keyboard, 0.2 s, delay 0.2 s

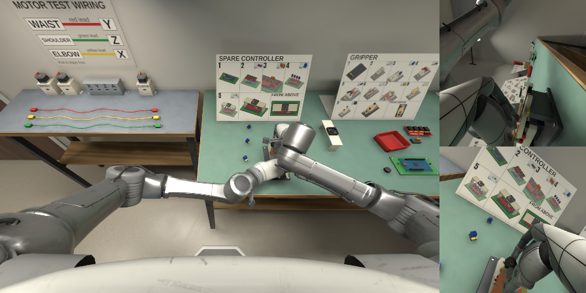R 229 616 440, -1 100 3, 16 -3 99, 9, tips 17 33 122, 18 68 123, 7 48 68, -11 46 60. L 222 613 359, 32 59 74, -88 48 0, 0, tips 23 -48 87, 18 -52 135, 7 -47 80, -11 -43 71. Base. Head 0 55. Camera 1531, 0 82 57, 100 0 0

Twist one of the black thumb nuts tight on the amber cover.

R> e7 x9
